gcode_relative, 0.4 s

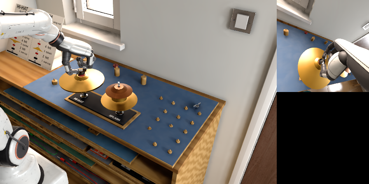R 505 108 158, 3 0 -100, 90 -43 3, 11, tips 15 43 154, 26 88 157, 9 61 95, -14 57 85, -30 57 77. Base. Camera -180 -644 752, 68 45 -58, 56 -83 2

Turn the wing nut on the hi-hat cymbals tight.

G91 G1 X-0.5 Y-0.6 Z-0.2 A-0.3 B0.0 C-22.4 S0.0
M100 (middle) 0.0 1.0 -3.8
M100 (ring) 0.4 0.4 -3.6
M100 (little) -0.6 0.8 -2.9
